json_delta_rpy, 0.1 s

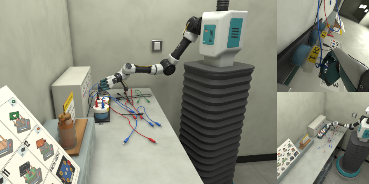R 637 -353 104, 89 -32 -32, 35 93 5, 1, tips 17 34 107, 19 54 109, 6 46 62, -10 43 55, -22 42 50. Base. Camera 953 867 512, -42 -85 -33, -89 45 0

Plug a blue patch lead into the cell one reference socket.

{"arm": {"position": {"x": -0.4, "y": -0.1, "z": -0.6}, "grip": 0.00}}
